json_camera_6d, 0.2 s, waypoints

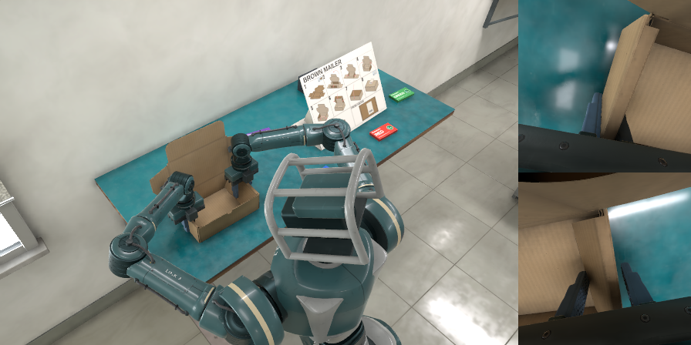R -60 63 1467, -1 72 70, 76 -44 47, 45. L -231 178 1378, -1 71 71, 77 -45 45, 10. Base. Camera 1128, 0 -70 -71
{"right": {"position": [-0.060, 0.063, 1.467], "rotation": [-0.645, -0.537, 0.544, 0.764, -0.445, 0.467], "gripper": 0.045}, "left": {"position": [-0.231, 0.178, 1.378], "rotation": [-0.634, -0.550, 0.543, 0.773, -0.446, 0.451], "gripper": 0.010}, "base": [0.000, 0.000, 0.000]}

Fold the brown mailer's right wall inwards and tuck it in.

{"right": {"position": [-0.056, 0.064, 1.474], "rotation": [-0.645, -0.534, 0.547, 0.764, -0.466, 0.445], "gripper": 0.007}, "left": {"position": [-0.230, 0.184, 1.385], "rotation": [-0.640, -0.543, 0.543, 0.768, -0.449, 0.457], "gripper": 0.007}, "base": [0.000, 0.000, 0.000]}
